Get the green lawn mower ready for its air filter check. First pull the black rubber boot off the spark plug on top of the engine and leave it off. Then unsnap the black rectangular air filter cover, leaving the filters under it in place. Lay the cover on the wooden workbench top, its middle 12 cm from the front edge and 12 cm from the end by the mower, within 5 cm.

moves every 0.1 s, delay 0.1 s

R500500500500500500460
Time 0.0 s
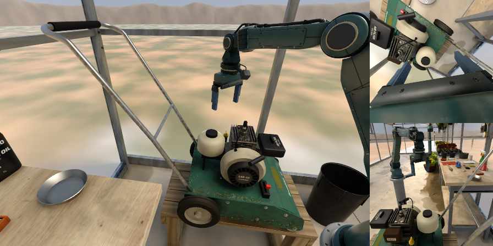C531 R537578409500600500419500441110

R503502502500503500460
R508504506500507500460
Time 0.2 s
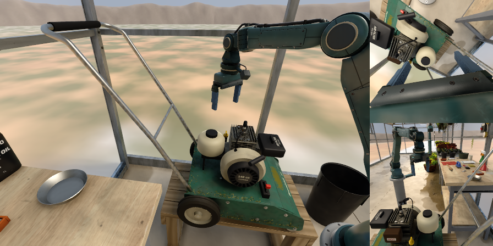C531 R537578410500600500418500442110

R516509514500511500500
R523514521500514500460
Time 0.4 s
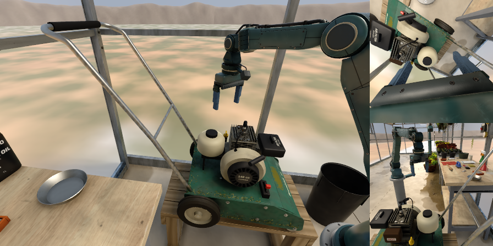C531 R540579412500600500415500448082

R531519528500517500464
R537522532500519500500
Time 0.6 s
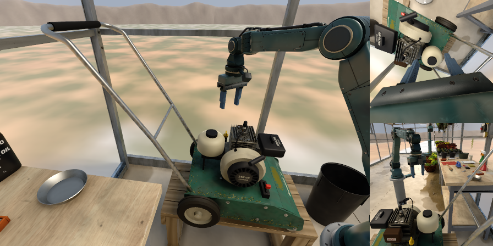C531 R546583417500600500409500458046

R540524535500519500500
R541526535500520500500
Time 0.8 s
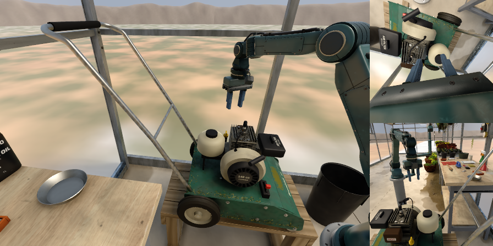C531 R554587424500600499405500470046

R540527535501520500500
R538529533501520500500
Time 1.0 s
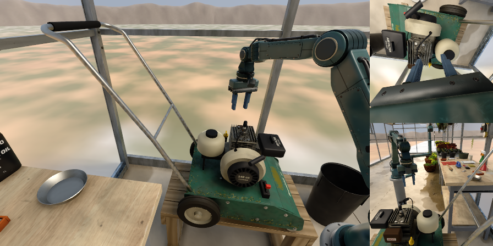C531 R562593431500600499401500484046

R534531530500518500500
R529533525500517500500
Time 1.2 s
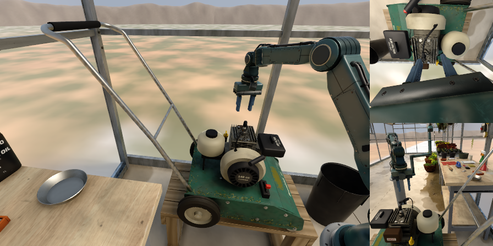C531 R569599437500600500400499497046

R520528517500515499500
R511522510501513499500
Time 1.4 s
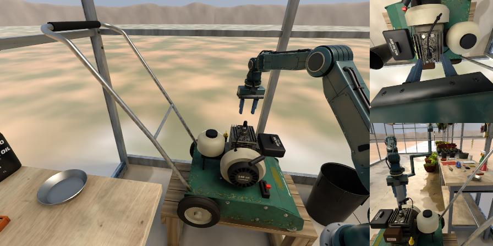C531 R573605440500600499400500507046

R504514504501509500500
R501507501
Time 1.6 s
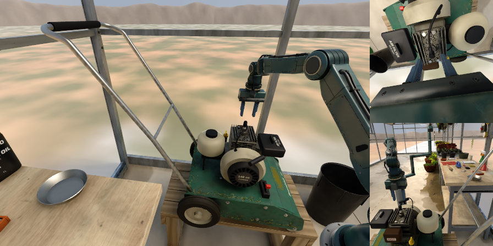C531 R574608441500600500401500514046

R500501500500501500500
hold
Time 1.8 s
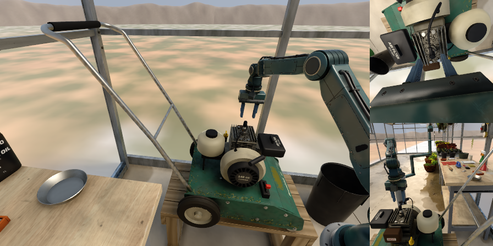C531 R574609442500600500401500515046

hold
R500505501
R500511502
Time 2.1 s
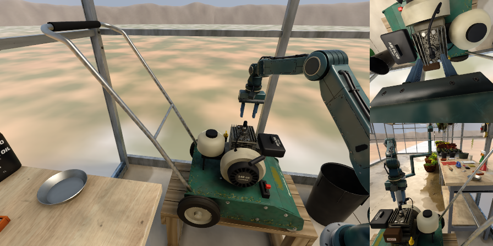C531 R574609442500600500401500515046

R501519503
R501524503500501500500
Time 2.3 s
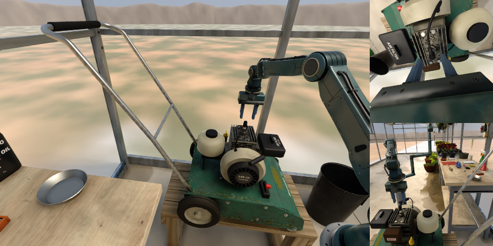C531 R574612442500600500401500515046

R501524503
R500520501
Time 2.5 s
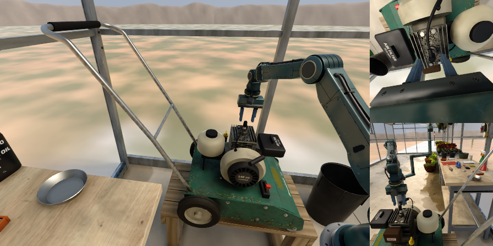C531 R574617443500600500401500516046

R500515501
R500512500
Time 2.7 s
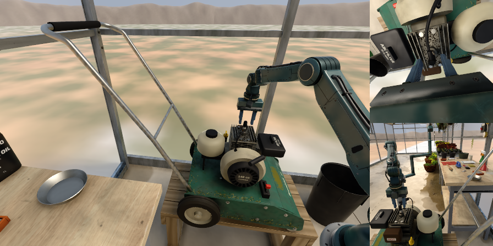C531 R574621443500600500401500516046

R500507501
R500503500
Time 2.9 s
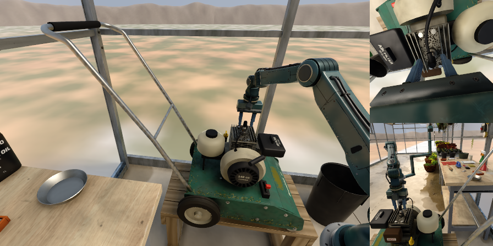C531 R574622443500600500401500516046

hold
R500500500500500500460
R500500500500500500460
R500500500500500500460
hold
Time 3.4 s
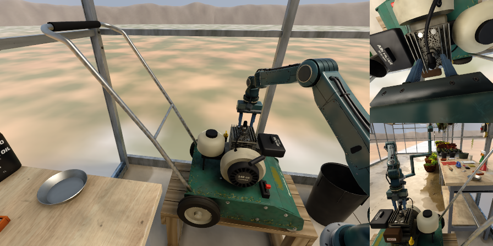C531 R574622443500600500401500516046

hold
R500500500500500500469
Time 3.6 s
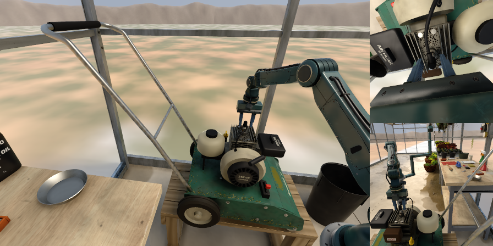C531 R574622443500600500401500516021

hold
hold
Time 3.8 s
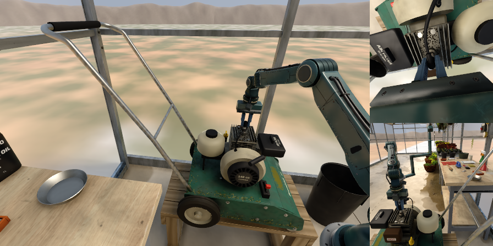C531 R574622443500600500401500516019

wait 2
R501497500
R500493500
R500488500
R500483500
R500477500
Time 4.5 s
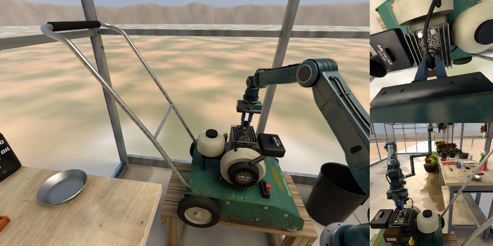C531 R574621443500600500401500516019

R500476500
R500487500
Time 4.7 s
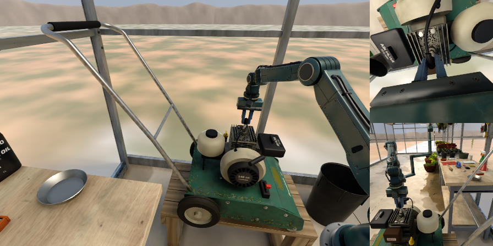C531 R574616443500600500401500516019

R500496500
R500498500
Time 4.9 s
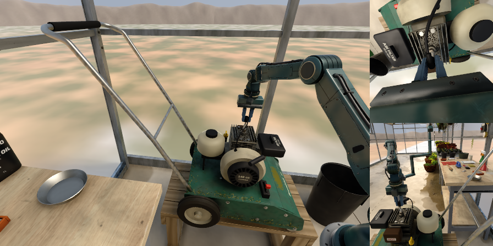C531 R574615443500600500401500516019

hold
hold
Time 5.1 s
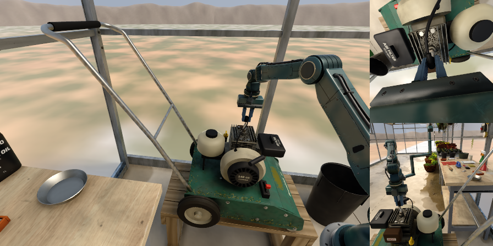C531 R574615443500600500401500516019

R495500501500495500500
R488500503500491500500
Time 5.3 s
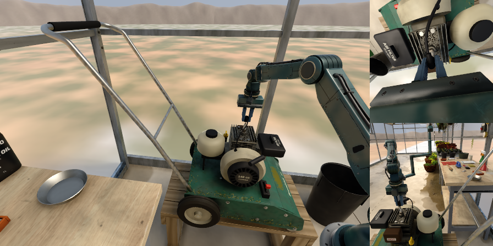C531 R574615443500600500401500514019

R477502505499487500500
R471506506499485500500
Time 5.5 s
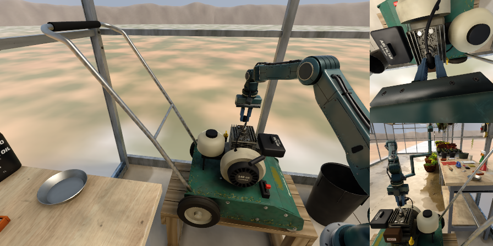C531 R570615444500600500400500506019

R472515506500483500500
R479524504500483500500
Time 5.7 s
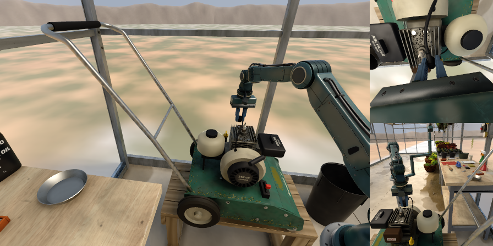C531 R564617445500600500400500495019

R488529503500483501500
R495529501500484501500
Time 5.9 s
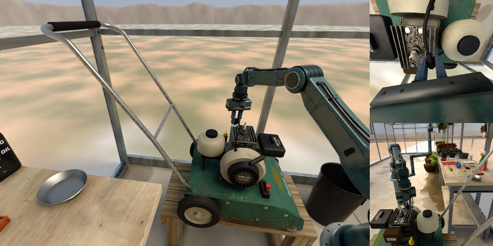C531 R561623446500600500401500483019

R499523500500486500500
R500517500500489500500
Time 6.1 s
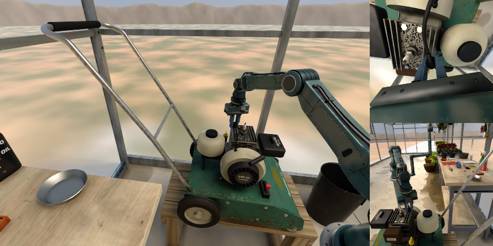C531 R561628446500600500404500473019

R500509500500493500500
hold
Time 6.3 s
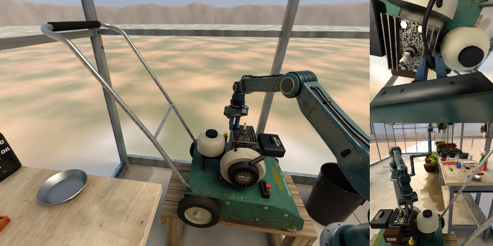C531 R561630446500600500405500468019

hold
hold
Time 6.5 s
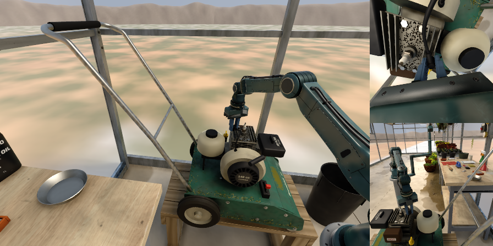C531 R561630446500600499406500467019

R500500500501501500540
R500500500501501500540
R500500500500500500540
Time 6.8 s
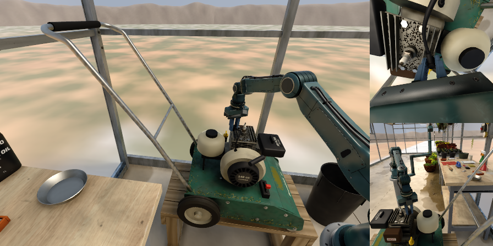C531 R561630446500600500405500468019

R500500500500500500540
R500500500500500500540
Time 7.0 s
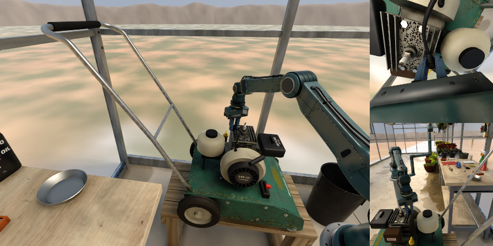C531 R561630446500600500405500467019

R500500500500500500540
R499500500500500500540
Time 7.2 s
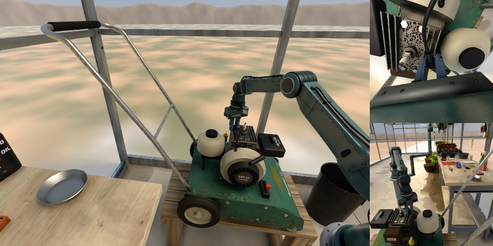C531 R561630446500600500405500467034

R500500500500500500529
hold
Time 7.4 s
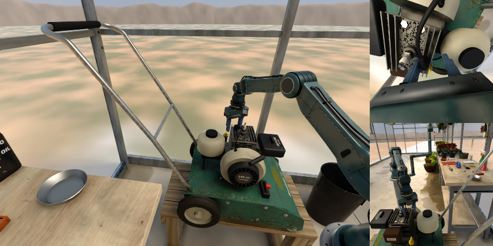C531 R561630446500600500405500467059

hold
hold
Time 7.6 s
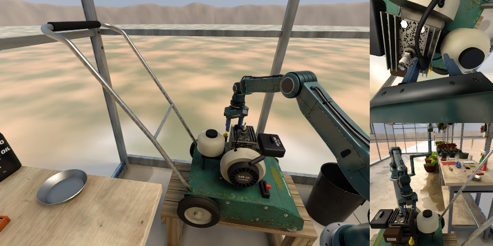C531 R561630446500600500405500467063

hold
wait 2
R500494500
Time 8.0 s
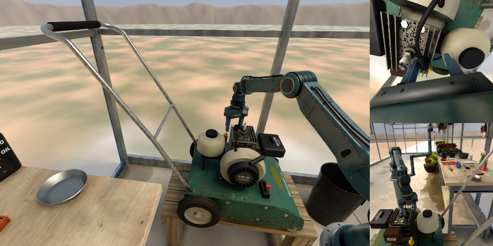C531 R561630446500600500405500467063

R500486500
R500474500
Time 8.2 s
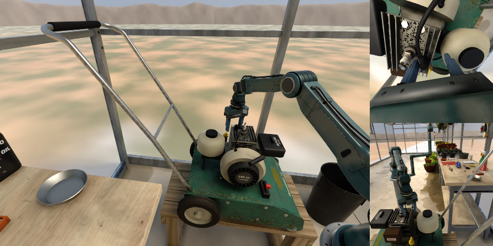C531 R561628446500600500405500467063

R502466499
R508464498500501500500
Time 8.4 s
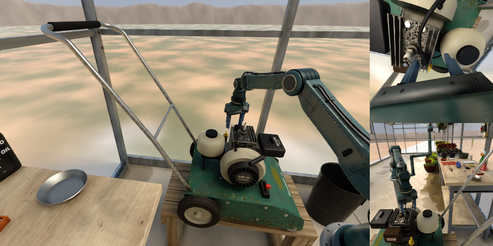C531 R561622446500600500405500467063

R518468496500503500500
R531479491500506500500
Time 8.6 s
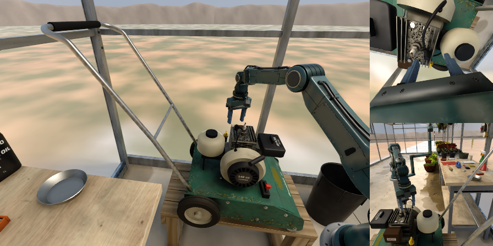C531 R564615445500600500405500469063

R542489488500509500471
R549496486500512500500
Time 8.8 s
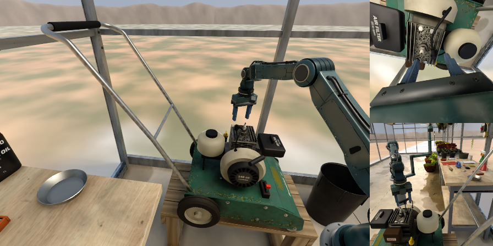C531 R572612443500600500403500474063

R553499485500514500500
R554500484500516500500
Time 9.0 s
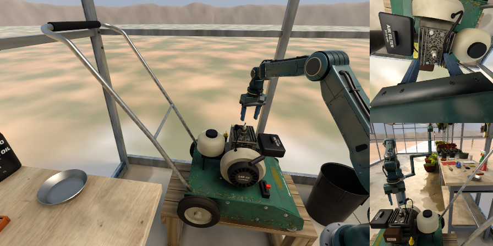C531 R582612440500600500401500483039

R554502485500516500500
R551508486500516499500
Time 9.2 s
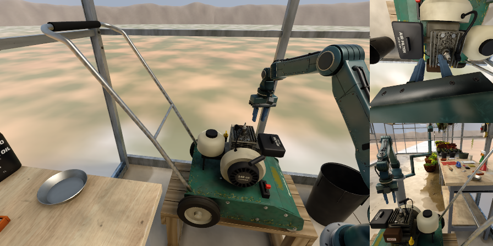C531 R592612437499600500400499494034

R546515487499515499500
R534524490499513500500
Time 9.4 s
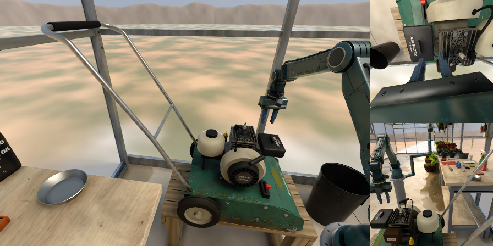C531 R602615434500600500400500505034

R523530494500511500500
R511528497500507500500
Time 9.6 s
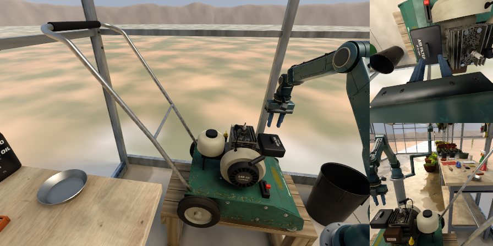C531 R607621433499600500401499513034

R505520498
R501510500
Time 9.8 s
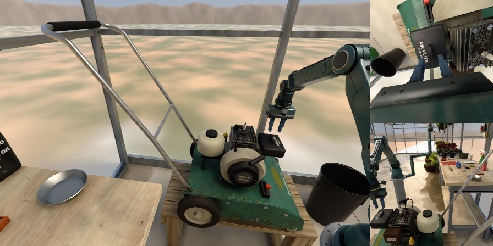C531 R608625433500600500401500516034

R500504500
hold
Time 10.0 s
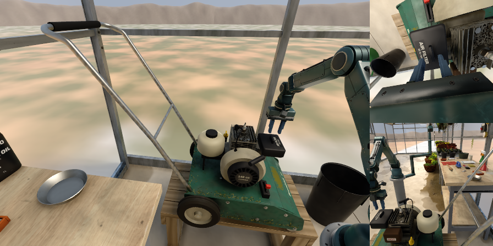C531 R608626433500600500401500516034

hold
R500507500
R500515500
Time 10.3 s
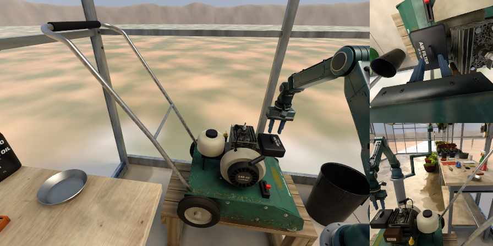C531 R608626433500600500401500515034

R500523500
R500524500
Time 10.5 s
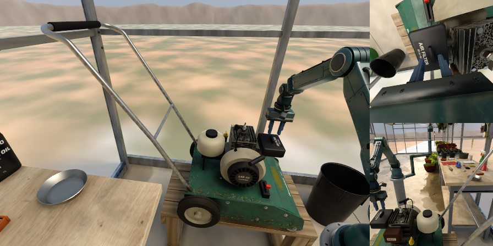C531 R608630433500600500401500515034

R500522500
R500517500
